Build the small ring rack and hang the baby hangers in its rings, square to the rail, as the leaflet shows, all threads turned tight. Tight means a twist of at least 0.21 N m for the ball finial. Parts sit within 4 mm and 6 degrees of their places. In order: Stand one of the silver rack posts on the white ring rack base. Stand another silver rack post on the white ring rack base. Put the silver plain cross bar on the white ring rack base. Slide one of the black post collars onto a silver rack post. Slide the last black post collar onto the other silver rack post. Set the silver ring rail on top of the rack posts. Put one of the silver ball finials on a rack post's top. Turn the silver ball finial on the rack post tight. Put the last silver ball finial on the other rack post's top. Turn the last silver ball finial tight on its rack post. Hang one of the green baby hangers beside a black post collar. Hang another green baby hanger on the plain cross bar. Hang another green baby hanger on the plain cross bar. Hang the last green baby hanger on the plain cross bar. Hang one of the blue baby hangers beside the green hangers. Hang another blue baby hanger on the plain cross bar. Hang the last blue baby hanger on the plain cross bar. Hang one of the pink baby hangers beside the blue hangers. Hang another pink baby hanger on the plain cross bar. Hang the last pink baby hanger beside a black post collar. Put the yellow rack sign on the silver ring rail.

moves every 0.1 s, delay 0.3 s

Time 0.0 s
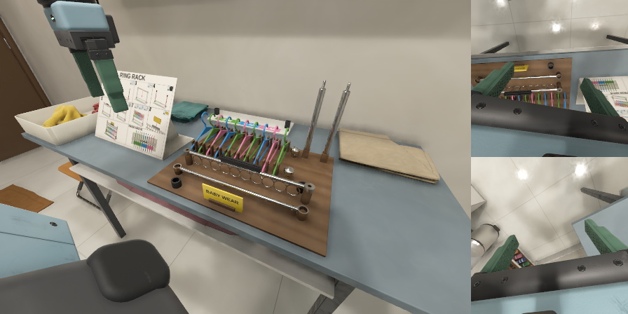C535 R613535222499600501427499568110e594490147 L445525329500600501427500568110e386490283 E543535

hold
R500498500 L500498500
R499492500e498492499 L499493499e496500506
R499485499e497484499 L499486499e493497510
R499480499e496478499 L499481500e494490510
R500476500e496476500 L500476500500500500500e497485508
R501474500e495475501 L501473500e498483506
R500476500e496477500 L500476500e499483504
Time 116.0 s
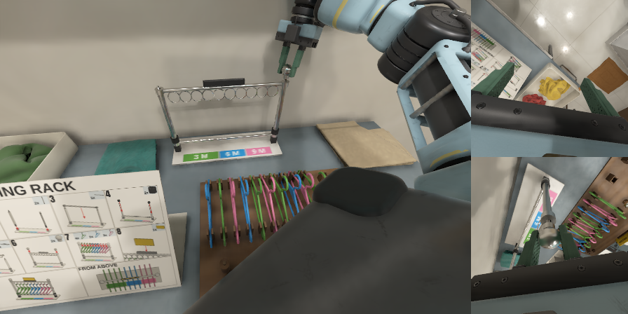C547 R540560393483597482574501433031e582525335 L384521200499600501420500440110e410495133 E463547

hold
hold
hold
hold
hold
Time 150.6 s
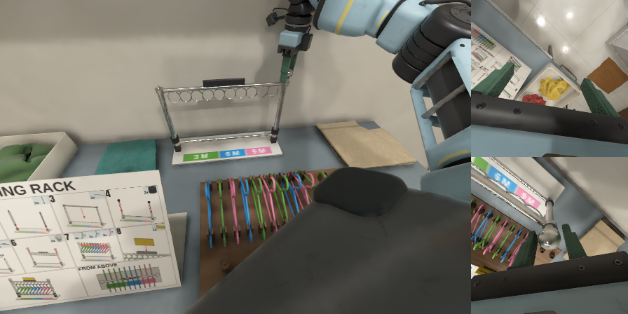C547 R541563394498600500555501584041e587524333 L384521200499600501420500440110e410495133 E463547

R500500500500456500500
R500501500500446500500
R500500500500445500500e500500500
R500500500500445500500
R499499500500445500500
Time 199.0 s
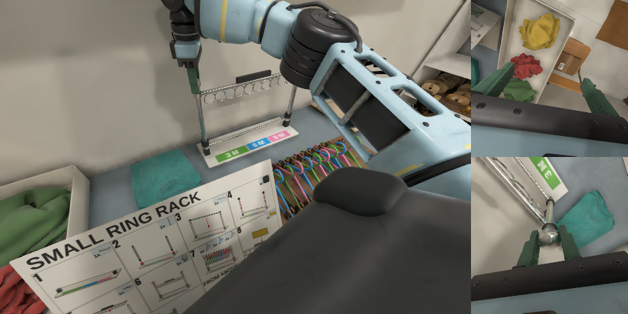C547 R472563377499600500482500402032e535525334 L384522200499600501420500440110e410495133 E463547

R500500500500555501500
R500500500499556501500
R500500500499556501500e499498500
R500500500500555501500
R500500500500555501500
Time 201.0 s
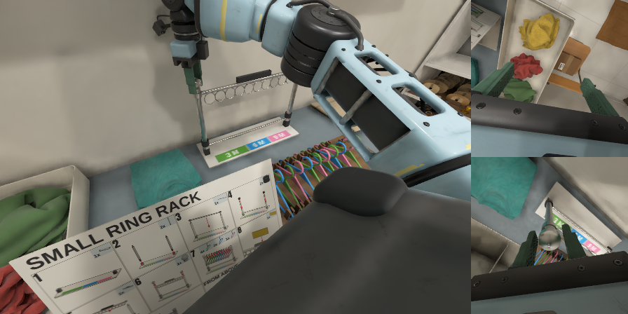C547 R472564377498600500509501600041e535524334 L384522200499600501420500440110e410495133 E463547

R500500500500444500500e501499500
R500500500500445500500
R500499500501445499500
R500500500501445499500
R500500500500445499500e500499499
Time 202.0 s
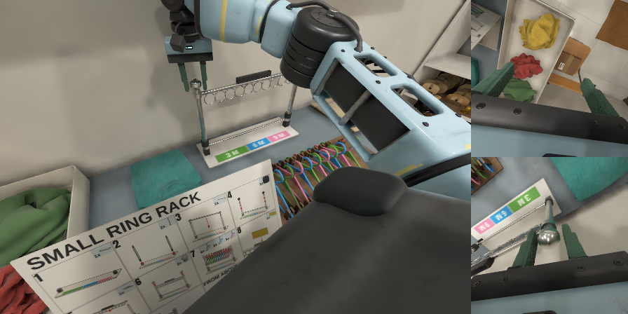C547 R472564377498600500408498462041e535525334 L384522200499600501420500440110e410495133 E463547

R500500499501444499500
R500500500500444500500
R500500500500445500500e498499501
R500500500500445499500
R500499500501445499500
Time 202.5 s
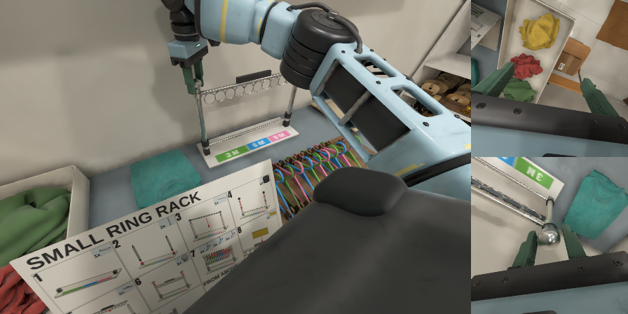C547 R472563377498600500486499401041e535526334 L384522200499600501420500440110e410495133 E463547

R500501500501445500500
R500501500500445500500e500498500
R500500500500448499500
R500499500501467500500
R500500500500488500500
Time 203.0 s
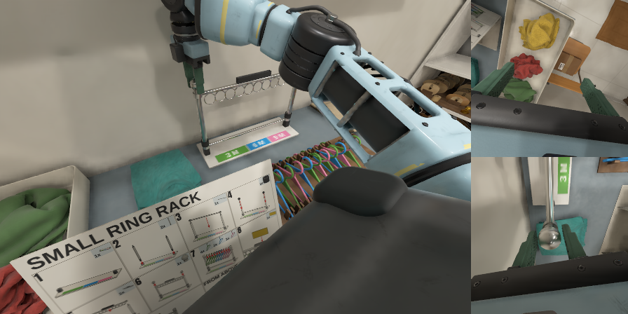C547 R472564377498600499578501437041e535526334 L384522200499600501420500440110e410495133 E463547

hold
R500500500500500500488
hold
R500500500
hold
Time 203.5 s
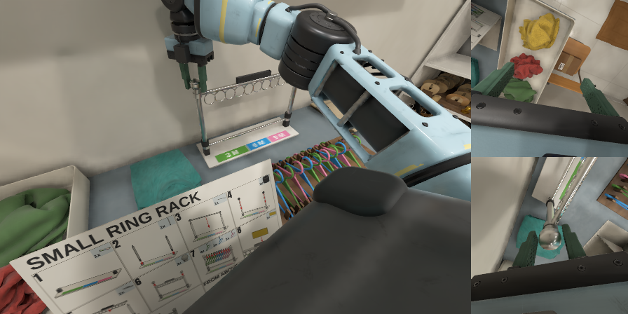C547 R472564377498600499593501463035e535526334 L384522200499600501420500440110e410495133 E463547

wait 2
R500500500500523500500
R500500500500546500500
R500500500500555500500
R500500500500555501500e500499501
R500500500500556501500
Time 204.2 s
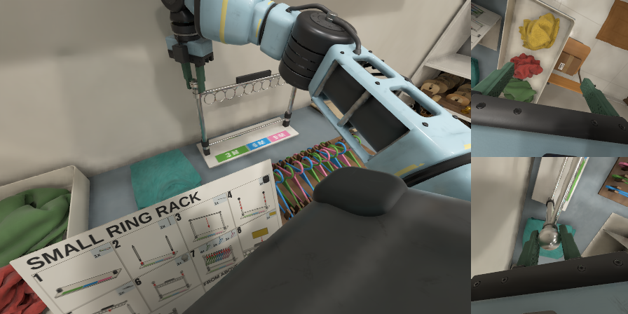C547 R472564377499600500575501434032e535526334 L384522200499600501420500440110e410495133 E463547

R500500500500556501500e501497500
R500500500499555501500
R500500500499555501500
R500500500499555500500
R500500500499556500500e498497499
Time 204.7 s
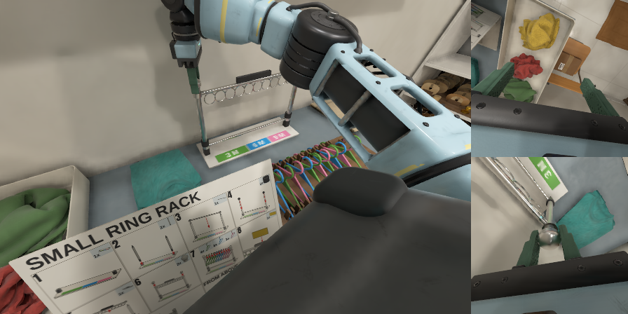C547 R472563377498600500482499402032e535525334 L384521200500600501420500440110e410495133 E463547

R500500500499556501500
R499500500500556501500
R499500500500555501500
R500500500499555501500e501497500
R500500500499555501500
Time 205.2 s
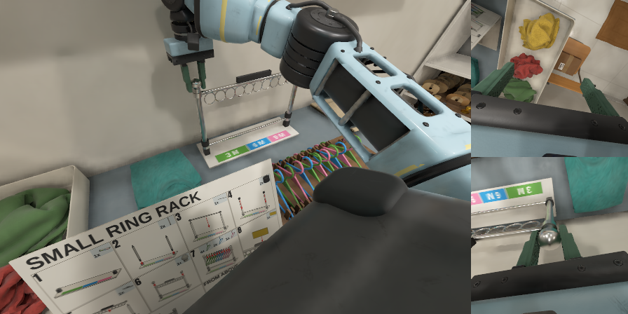C547 R472563377499600499406498466032e535525334 L384521200499600501420500440110e410495133 E463547

R500500500500556501500
R500500500500556501500
R500500500500553501500e501499501
R500500500500486500500
hold
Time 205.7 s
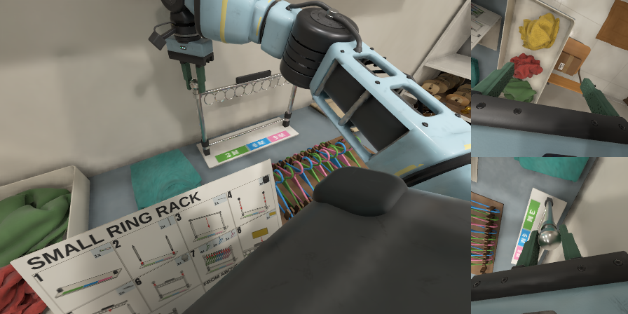C547 R472564377498600499422499563032e535525334 L384522200499600501420500440110e410495133 E463547

hold
hold
hold
R500500500500500499490
hold
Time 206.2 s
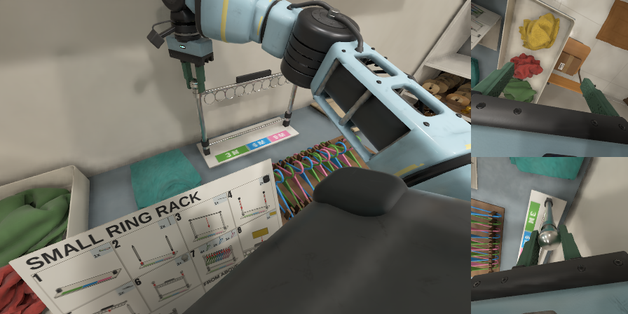C547 R472564377498600499415498553032e535525334 L384522200499600501420500440110e410495133 E463547

R500500500500500500500
hold
R500500500500502500500
R500500500500507500500
R500500500500513500500
R500500500500515500500
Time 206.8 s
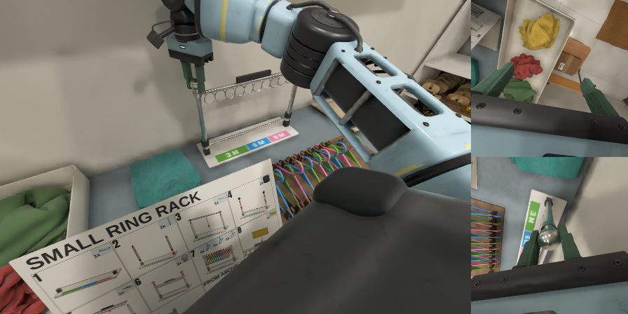C547 R472564377498600499415499553031e535525334 L384522200499600501420500440110e410495133 E463547

R500500500500515500500
R500500500500515500500
R500500500499514500500
hold
R501500500500504500500
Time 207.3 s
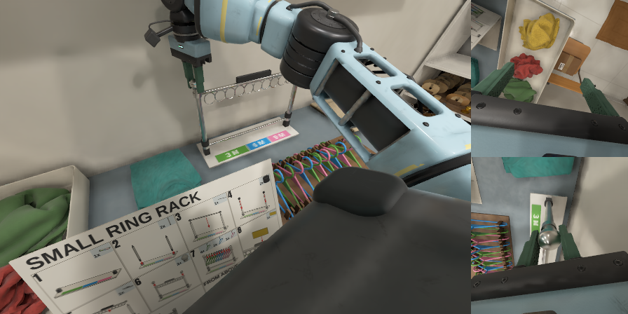C547 R472564377498600500431499572031e535525334 L384522200499600501420500440110e410495133 E463547

hold
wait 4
R501500501
hold
hold
R501500501500501500516
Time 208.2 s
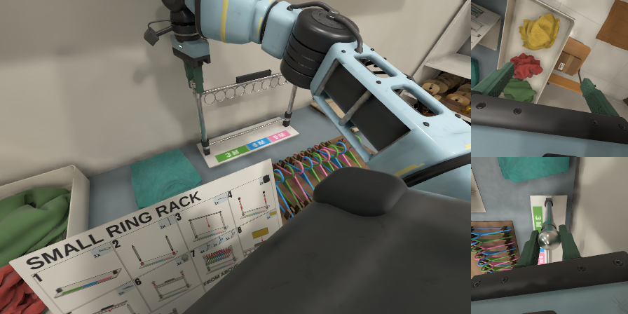C547 R472564377498600499436499577031e535525334 L384522200499600501420500440110e410495133 E463547

hold
hold
hold
R499498499
R500491499
R500481499
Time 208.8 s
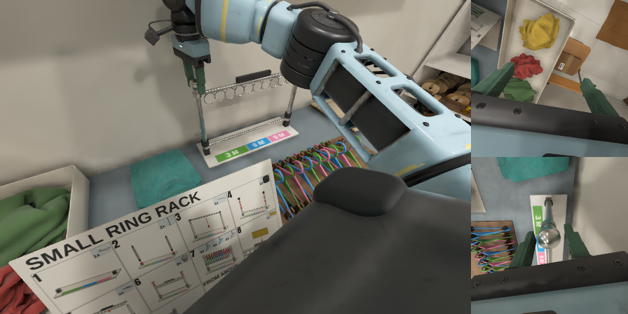C547 R472564377498600499436499577047e535525334 L384522200499600501420500440110e410495133 E463547

R500469499500499500500
R500464495500497499475e490478490
R502468486502492497500
R503478477504486496500
R504496471506481495500
